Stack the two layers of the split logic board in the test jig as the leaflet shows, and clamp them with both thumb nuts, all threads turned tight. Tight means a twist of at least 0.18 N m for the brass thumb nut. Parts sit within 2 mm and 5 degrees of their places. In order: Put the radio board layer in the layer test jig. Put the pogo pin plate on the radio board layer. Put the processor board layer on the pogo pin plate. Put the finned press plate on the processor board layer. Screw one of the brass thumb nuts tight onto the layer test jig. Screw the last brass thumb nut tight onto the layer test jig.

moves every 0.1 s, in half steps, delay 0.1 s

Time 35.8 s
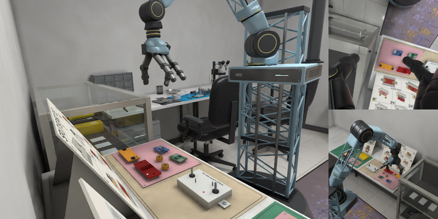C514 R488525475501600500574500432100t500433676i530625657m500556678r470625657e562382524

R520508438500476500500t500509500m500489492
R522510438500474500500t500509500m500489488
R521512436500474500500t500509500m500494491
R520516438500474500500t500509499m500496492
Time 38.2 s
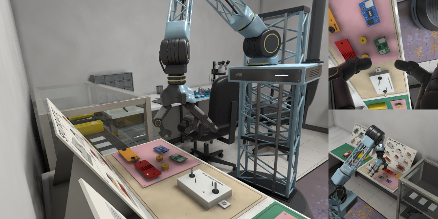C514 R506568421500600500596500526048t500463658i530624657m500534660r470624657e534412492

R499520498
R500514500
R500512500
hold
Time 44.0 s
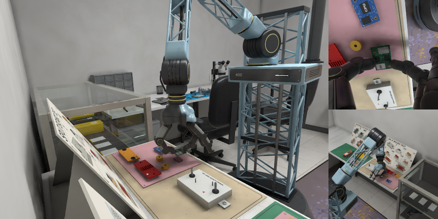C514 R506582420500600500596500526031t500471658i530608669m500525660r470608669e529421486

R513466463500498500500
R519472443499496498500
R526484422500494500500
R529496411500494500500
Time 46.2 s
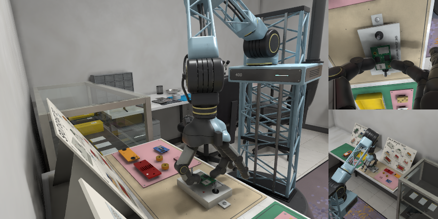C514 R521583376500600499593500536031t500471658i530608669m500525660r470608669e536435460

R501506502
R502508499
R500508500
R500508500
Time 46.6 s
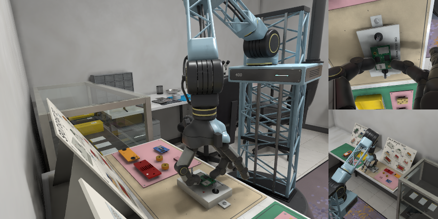C514 R521584376501600500593500536031t500471658i530608669m500525660r470608669e535435460

R500510500
R500510500
R500510500
R500510500
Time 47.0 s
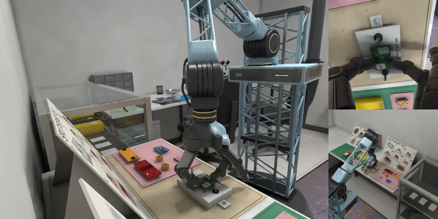C514 R521586376501600500593500536031t500471658i530608669m500525660r470608669e535436459

R500510500
R500508500
hold
hold
Rt500501500m500499500
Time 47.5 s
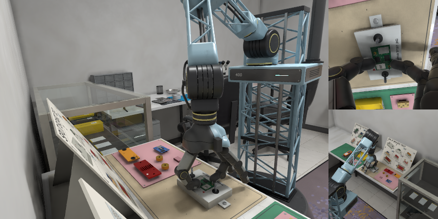C514 R521587376500600500593500536030t500472658i530608669m500525660r470608669e535437459

Rt500501500m500499500
Rt500499500m500501500
hold
Rt500498500m500502500
Rt500497500m500502500
Rt500493500i500501499m500507500r500501499
Rt500492500i500508494m500509500r500508494
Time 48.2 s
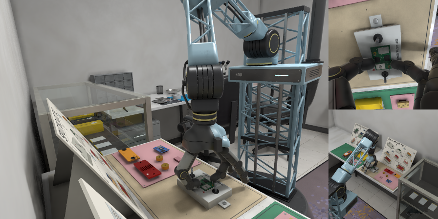C514 R521587377500600500593500536033t500470657i530608669m500526659r470608669e535437459

Rt500492501i500512492m500509501r500512492
Rt500496501i500512491r500512491
R500500500t500499500i500509493m500503501r500509493
R500492500t500501501i500504496m500498500r500504496
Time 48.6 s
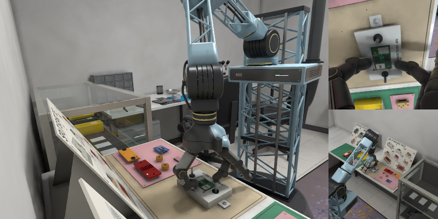C514 R521587377500600500593500536049t500463658i530619661m500535659r470619661e535437459

R500478500t500501500i500503497m500499500r500503497
R498462501
R491452507
R482450517500498500500
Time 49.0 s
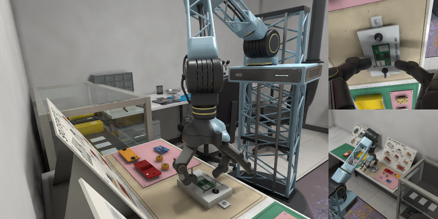C514 R520582377500600500593500536048t500463658i530624657m500534660r470624657e536434460

R464462533499498498500
R445482549501496498500
R432496561501494498500
R427502564501494498500
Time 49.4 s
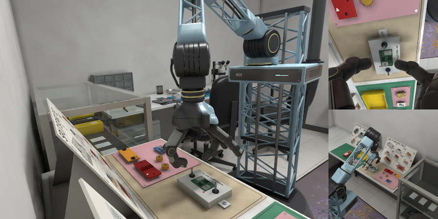C514 R513574384501600500593499538048t500463658i530625657m500534660r470625657e533428469

R423502567501494498500
R422504570501494498500
R422502570503492497500
R424502569503492497500
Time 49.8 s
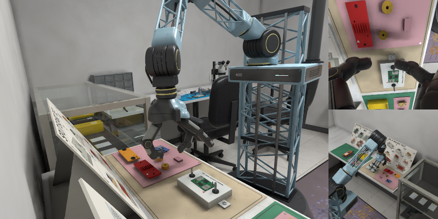C514 R496573398503600501591497542048t500463658i530625657m500534660r470625657e525430481

R423504567501494498500
R423502567501494498500
R424502569501494498500
R424502569502494499500
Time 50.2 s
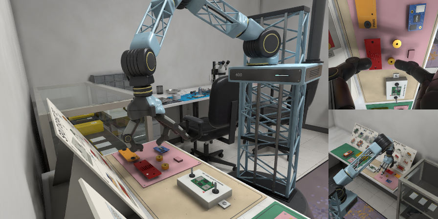C514 R480573414505600502588494547048t500463658i530625657m500534660r470625657e519433493

R427508566502494499500
R431512559502494499500
R445522547502496499500
R464532533
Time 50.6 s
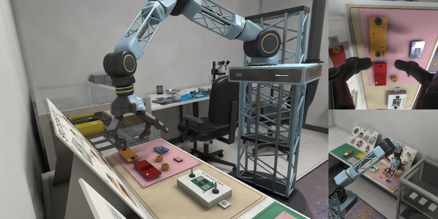C514 R463574428507600503585493552048t500463658i530625657m500534660r470625657e513438503

R480534518
R491528507e491520505
R496516501
hold
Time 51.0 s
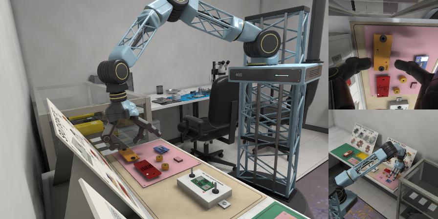C514 R458581433507600504585492552048t500463658i530625657m500534660r470625657e510443505

hold
hold
R502510499
R503518497
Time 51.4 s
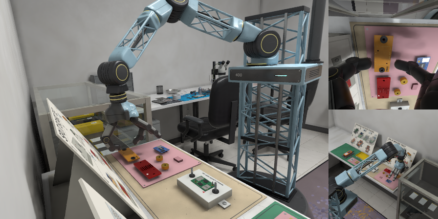C514 R458581433506600504585492552048t500463658i530625657m500534660r470625657e510444505

R505528495500502500500
R505534495
R503530497
R501522498
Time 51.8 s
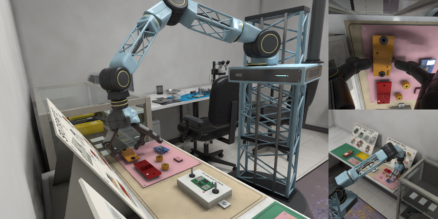C514 R459587433507600504586492551048t500463658i530625657m500534660r470625657e509447503

R499514498
R499510498
hold
R502502499
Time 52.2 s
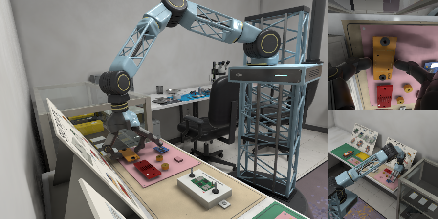C514 R458590432507600504586492551048t500463658i530625657m500534660r470625657e509449503

Rt500501500m500498500
Rt500504500m500495500
hold
Rm500495500
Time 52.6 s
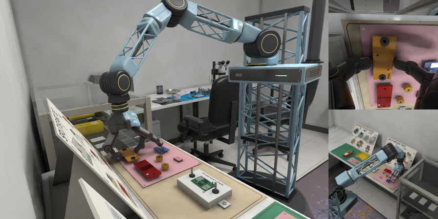C514 R459589432507600504586492551043t500465658i530625657m500531660r470625657e509449503

Rt500504500m500495500
Rt500502500m500499500
Rt500504499i500497503m500496498r500497503
Ri500496504r500496504
Ri500494505m500495498r500494505
R500500500t500504499i500492506r500492506
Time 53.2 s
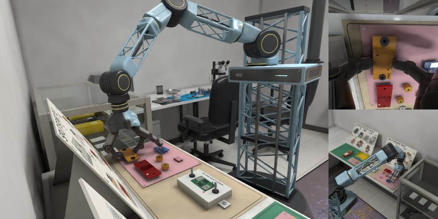C514 R459589432507600504586492551038t500468658i530623659m500529660r470623659e509449503

R500494500i500492506r500492506
R502484499
R502478499i500495503r500495503
R499474498t500504498i500495503m500494498r500495503
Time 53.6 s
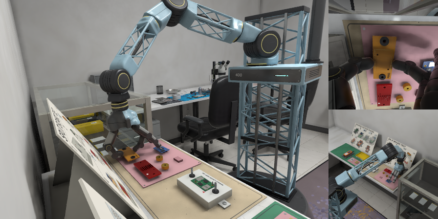C514 R459587432507600504586492551038t500468658i530614665m500529660r470614665e509447503

R499474498t500505498i500494504m500493498r500494504
R499484498
R500496500t500506498i500494504m500491497r500495504
Rt500507497i500494504m500490496r500494504
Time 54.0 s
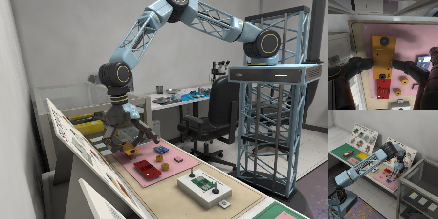C514 R459582432506600504586493551038t500468658i530608669m500529660r470608669e510444504

Ri500493504m500489496r500493504
R500500500i500494503m500488496
R499494498i500495502r500496502
R501486498i500495502r500496502
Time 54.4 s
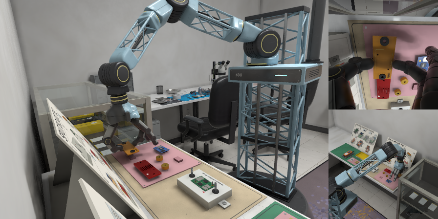C514 R459582432507600504586492551037t500468658i530600674m500529660r470601674e510444504

R510476491
R520468482r500496501
R536470467
R553478452
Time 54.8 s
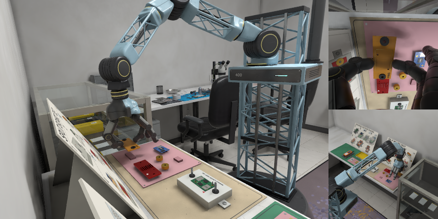C514 R460577430506600504586493551037t500468658i530596676m500529660r470597676e512440504

R566488440
R575498433500498500500
R578502428498498501500
R578502428498498501500
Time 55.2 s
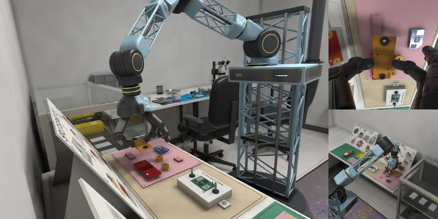C514 R474573418506600504585493552037t500468658i530596676m500529660r470595676e516435496

R578502430499498502500
R578502430
R578502430498498501500
R578502430498498501500
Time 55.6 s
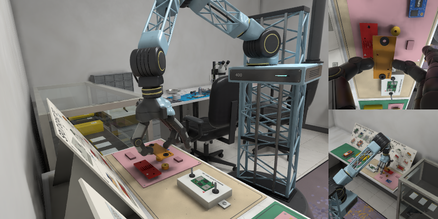C514 R491573403504600503585495553037t500468658i530596676m500529660r470595676e522432485

R578502430498498501500
R576502431498498501500
R570502437498498501500e523502456
R562504445e520504461
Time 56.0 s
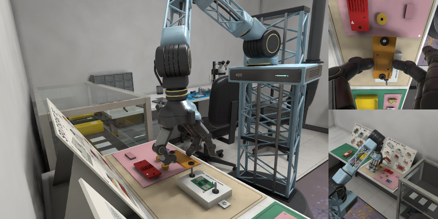C514 R508574388504600502584496554037t500468658i530596676m500529660r470595676e528431474

R548514457e515510465
R535522469e510514470
R516522483e503514482
R507518494e500510492
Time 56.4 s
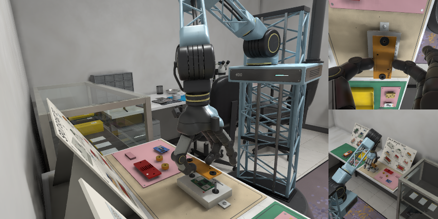C514 R519576378503600502584496554037t500468658i530596676m500529660r470595676e532433466

R500512500e498506499
Re498502501
hold
hold
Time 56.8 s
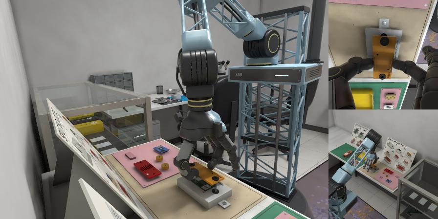C514 R520578377504600501584496554037t500468658i530596676m500529660r470595676e532435464

hold
R500504500
R500506500
R500508500502500499500
R500510500
R500510500
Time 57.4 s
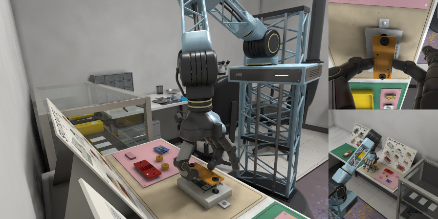C514 R520579378504600502584496554037t500468658i530596676m500529660r470595676e532435464

R500510500
hold
hold
hold
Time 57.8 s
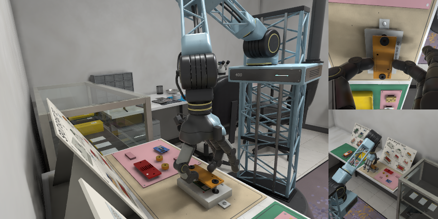C514 R519581378504600502584496554037t500468658i530596676m500529660r470595676e531436464

R500508500
R500516500
R502518499
R500518500
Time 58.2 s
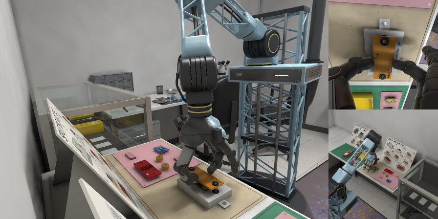C514 R519582378504600502584496554037t500468658i530596676m500529660r470595676e531437463

R500518500
R500516500
R500510500
hold
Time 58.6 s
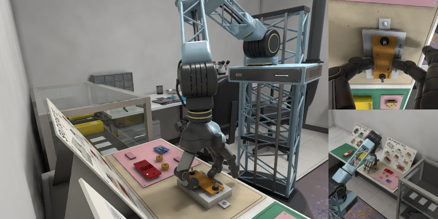C514 R520586378504600502584496554037t500468658i530596676m500529660r470595676e531439462

hold
Rt500506498m500491496
Rt500502499m500497499
Rt500499500m500501500
hold
Rt500498500
Rt500497500i500508496m500503500r500508496
Rt500496500i500516491m500504500r500516492
Ri500517490r500521488
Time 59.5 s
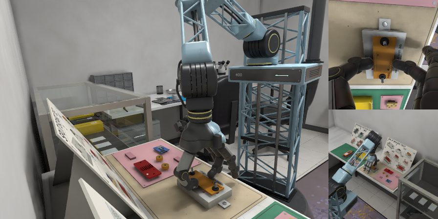C514 R520586378504600502584496554040t500467658i530597675m500530661r470597675e531440462

Ri500516490r500519488
Ri500512492r500513490
Ri500510492r500508494
R500496500r500504496
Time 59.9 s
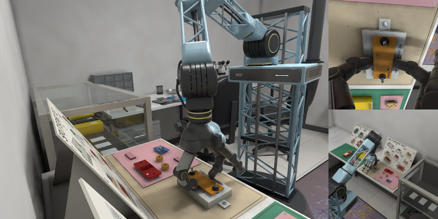C514 R520586378504600502584496554046t500464658i530619662m500534661r470620661e531440462

R500486500t500499500i500503497m500501500
R500470500i500503497
R499460504i500503497r500501499
R493456519i500503497
